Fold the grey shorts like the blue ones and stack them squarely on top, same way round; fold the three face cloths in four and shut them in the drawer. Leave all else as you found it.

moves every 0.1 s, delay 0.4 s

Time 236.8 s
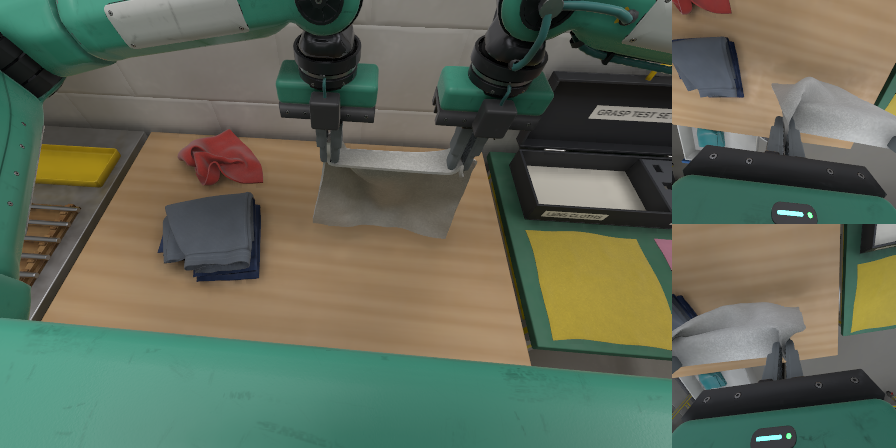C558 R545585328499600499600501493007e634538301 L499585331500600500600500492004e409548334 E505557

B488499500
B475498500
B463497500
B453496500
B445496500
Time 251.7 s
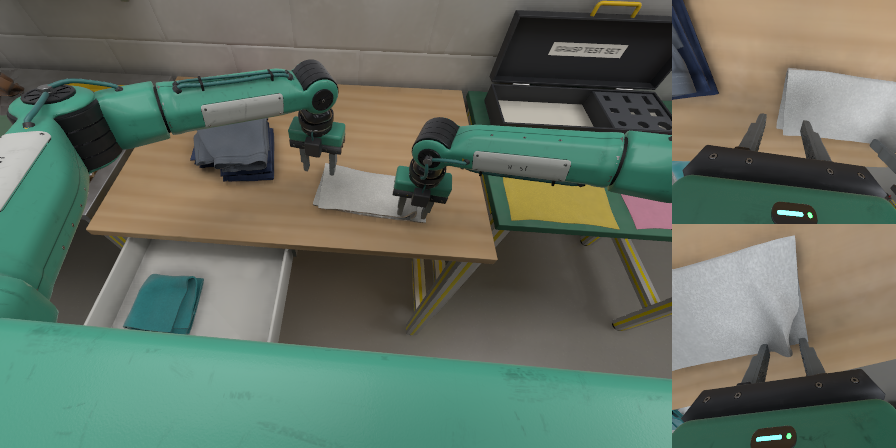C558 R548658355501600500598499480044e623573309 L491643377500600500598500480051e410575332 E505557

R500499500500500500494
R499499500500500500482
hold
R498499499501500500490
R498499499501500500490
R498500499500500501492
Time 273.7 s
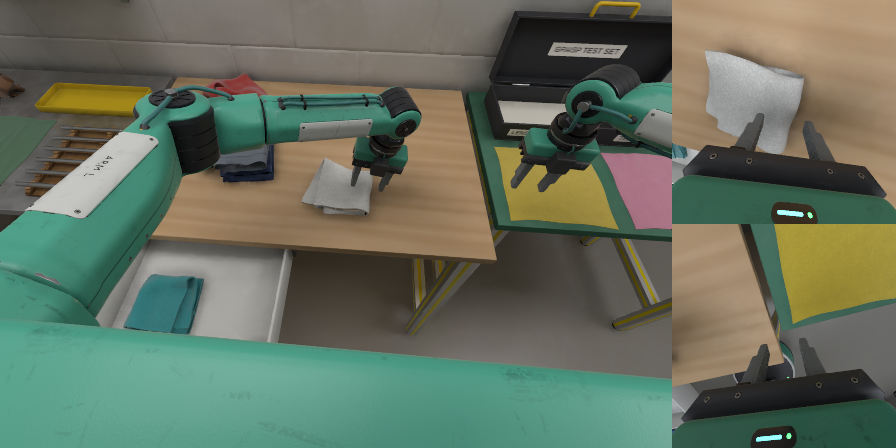C558 R604633356500600500599500484044e652560278 L520652373482598501598518493058e445579336 E505557

hold
R497498500 L497499499
hold
hold
R499499499
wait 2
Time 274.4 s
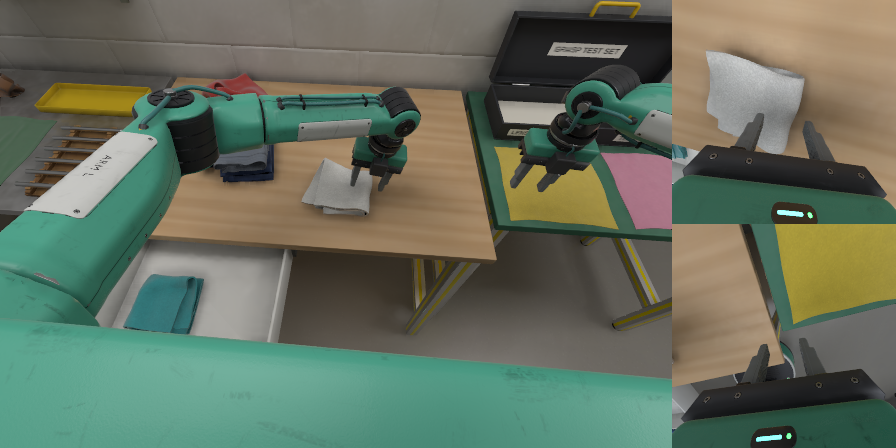C558 R603633356499600501599501484044e652561278 L519652373482598501598518493058e445579336 E505557

L498501500
L498502500
L497505499
L497507499
L497508500
L497508500e503501500
L498506499e503501500
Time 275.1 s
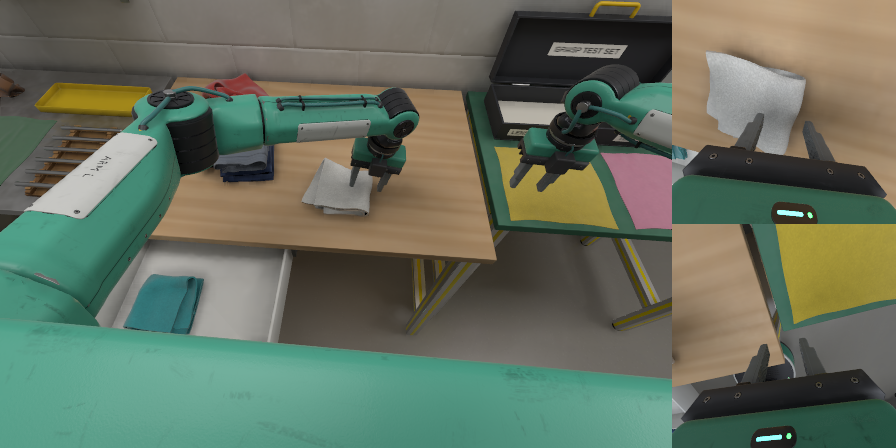C558 R603633356499600501599501484044e652561278 L519653373482598501598518493058e445580336 E505557

L498504499500501499500
hold
hold
hold
hold
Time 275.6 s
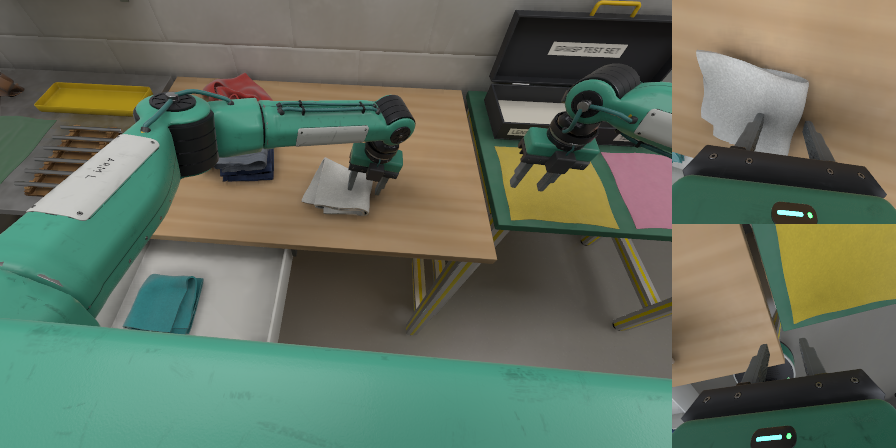C558 R603632356499600501599501484044e652560278 L518657373482598501598518493058e445580336 E505557

L499500499
L499501499
L498502499
hold
L498501500
L499501499
L499501499
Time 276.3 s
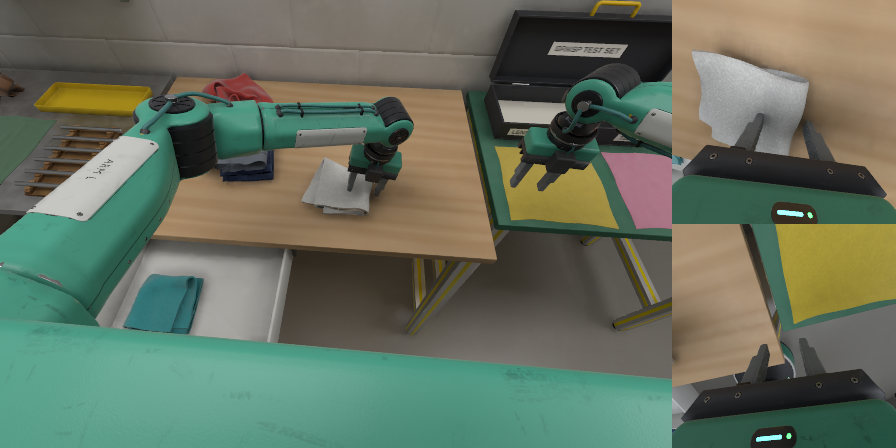C558 R603632356499600501599501484044e652560278 L518658373483599501598517492058e444581336 E505557

L499501499500500500493
L498500499
L497500499500500500488
L496499500
L497500500500500500490
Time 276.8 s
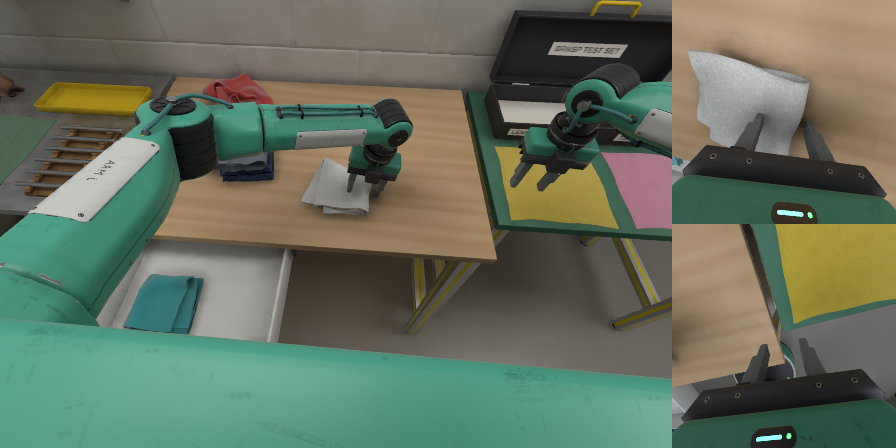C558 R603632356499600501599501484044e652560278 L517659373483599501598517492058e444582336 E505557

L496501500500499500490
L497501499500500499493
L496501499
L496501499500500500490
L496501499
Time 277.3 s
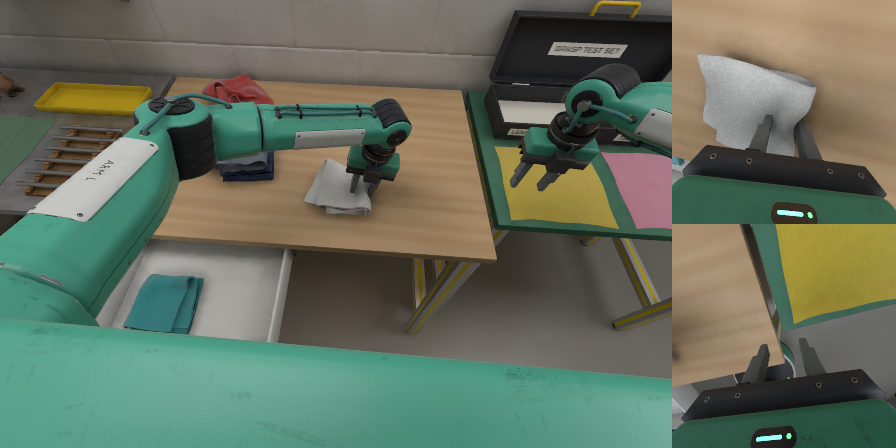C558 R603632356499600501599501484044e652560278 L516659374482598501598518492035e444582336 E505557

L496501499500500500490
L495502499500500500490
L496501500500500499492
L496502500
L495502499500499500494
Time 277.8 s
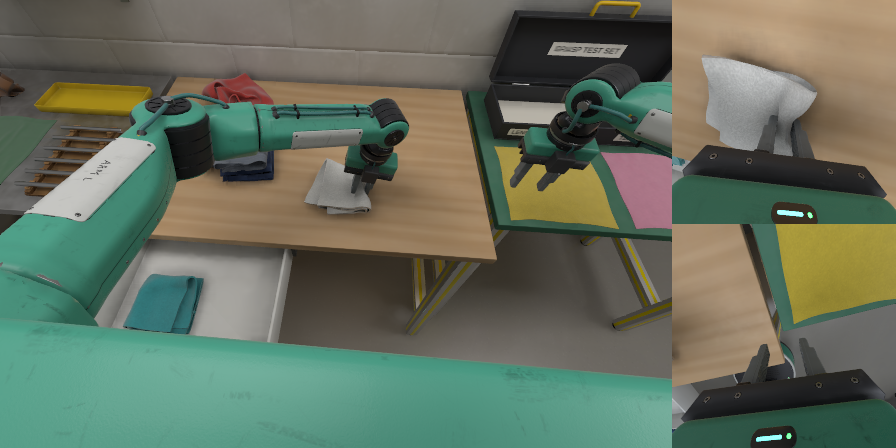C558 R603632356499600501599501484044e652560278 L515659374482598501598518492021e442582336 E505557

L495501499500499500494
L495501500500500500495
L496502500500500500495
L497502499500500500495
hold
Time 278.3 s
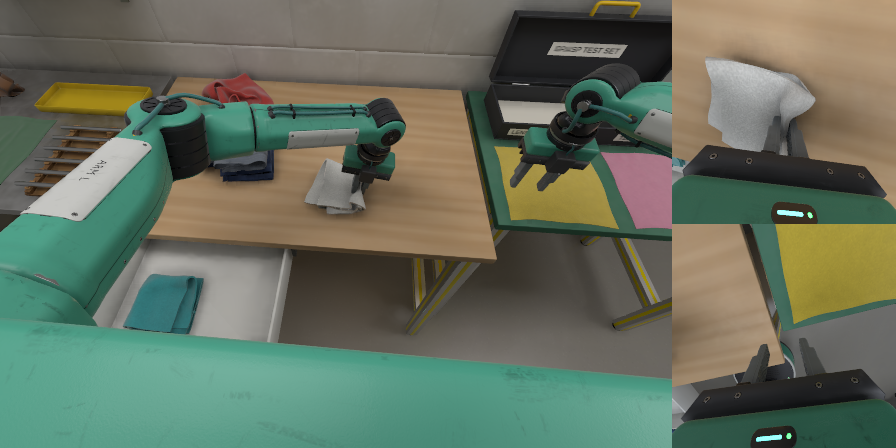C558 R603632356499600501599501484044e652560279 L514658374483599501598517492010e441582336 E505557

hold
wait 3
L496496499
L494489499
L492481499499499498500
L490473500
